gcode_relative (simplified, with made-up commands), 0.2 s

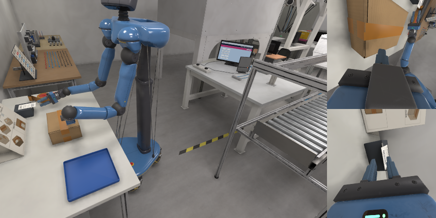R 677 -337 77, 96 19 -21, 21 1 98, 30. L 494 151 170, 5 -75 -66, 0 -66 75, 0. Base. Camera 474 1246 870, -46 -71 -53, -86 51 6

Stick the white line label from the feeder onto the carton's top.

T1 G91 G1 X17.0 Y-0.8 Z0.3 A0.0 B0.0 C0.3 S30.2
